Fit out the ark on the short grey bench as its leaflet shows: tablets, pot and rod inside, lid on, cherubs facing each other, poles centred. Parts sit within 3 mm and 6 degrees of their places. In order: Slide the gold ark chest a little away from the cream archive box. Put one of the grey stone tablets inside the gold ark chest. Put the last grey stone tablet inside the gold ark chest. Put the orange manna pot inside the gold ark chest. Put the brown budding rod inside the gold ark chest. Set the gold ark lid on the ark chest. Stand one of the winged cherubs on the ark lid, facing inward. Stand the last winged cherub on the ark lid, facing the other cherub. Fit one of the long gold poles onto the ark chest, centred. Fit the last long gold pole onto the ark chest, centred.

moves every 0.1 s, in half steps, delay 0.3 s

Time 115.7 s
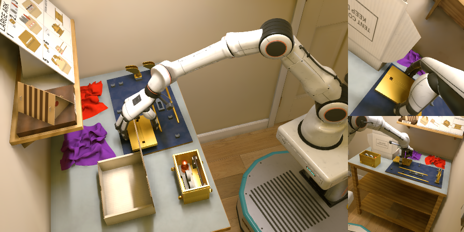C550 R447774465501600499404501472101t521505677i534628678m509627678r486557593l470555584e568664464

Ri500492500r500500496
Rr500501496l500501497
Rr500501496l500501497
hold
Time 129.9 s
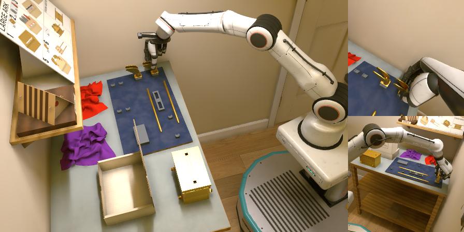C550 R455766562485597479471516594022t522545676i534589678m509588678r486557594l470555585e566677492

Rt500505498i499499499m500497498r500500499l500500499
Rt501510498i499498499m500495499r500500496l501500496
Rt501511497i500496499m499495498
Rr500500496l501501496
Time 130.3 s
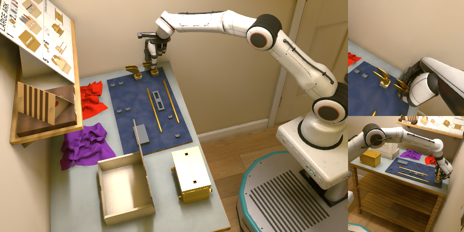C550 R455766562485597479471516594021t521544677i533586678m509586678r486557594l470555585e566677492

Rm499494498r500500496l501501496
Rr500500496
Rt500509498r500501496l501501497
Rr500501496l500501497
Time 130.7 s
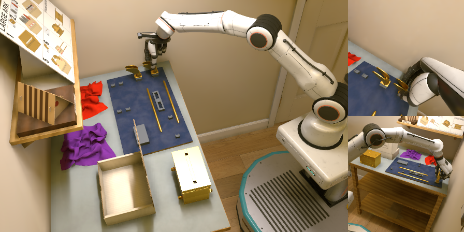C550 R455766562485597479471516594018t522546676i534586678m509586678r486557589l470556580e566677492

R503496497
R503488497r499501496l500501497
R501478498
R503468497r499501497l500501497
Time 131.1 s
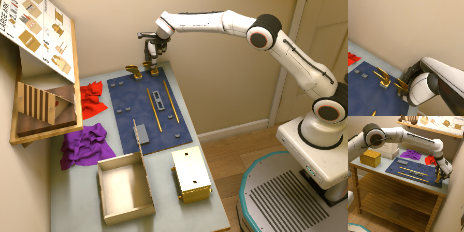C550 R455766562485597479471516594018t522546676i534586678m509585678r486558584l470557576e566677492

R505458494
R506438487498504499500r500502499l500501499
R508418478500506500500
R512408465500508500500
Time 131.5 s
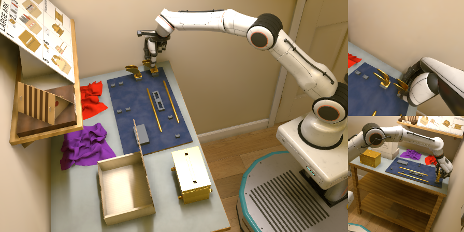C550 R455761561485597479471516594018t521546676i534586678m509585678r486558581l469559573e567675491

R516412451498512499500r499502499
R521430430498520499500
R526456412498524499500
R531480400500526497500
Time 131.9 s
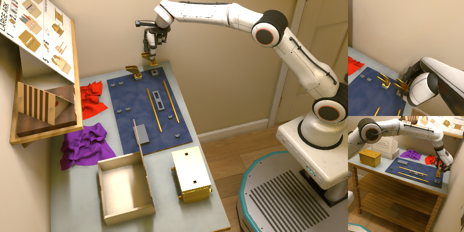C550 R457744556483596480476516596018t521546676i534586678m509585678r486560580l469559573e571668485

R532494396500528497500
R531500394500528497500
R532500396500528497500
R532500396497528497500
